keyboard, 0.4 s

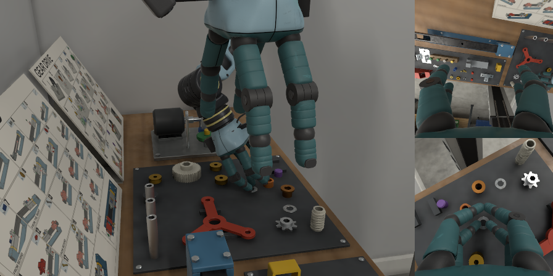R 93 400 719, 50 84 -18, -35 0 -94, 0, tips 18 -7 130, 19 7 130, -19 11 131, -19 -13 132. L 36 131 337, 0 100 0, -31 0 95, 112, tips 19 66 131, 19 -66 131, -19 -66 131, -19 66 131. Base. Camera 1286, -1 39 92, 100 2 0

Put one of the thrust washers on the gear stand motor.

R> d3 r8 w48 i3 q3 j10
